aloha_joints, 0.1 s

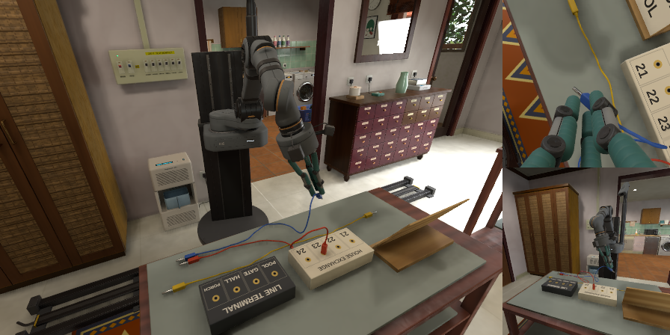R joints -40 38 35 88 9 65 24, 608 228 141, 7 38 -92, 81 53 27, 14. Torso joints 594. Base. Camera 1175 -50 521, -89 13 -44, 17 98 -4
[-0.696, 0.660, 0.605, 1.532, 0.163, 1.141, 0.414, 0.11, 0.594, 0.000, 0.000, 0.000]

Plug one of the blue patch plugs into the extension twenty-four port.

[-0.679, 0.684, 0.578, 1.565, 0.157, 1.061, 0.284, 0.00, 0.594, 0.000, 0.000, 0.000]
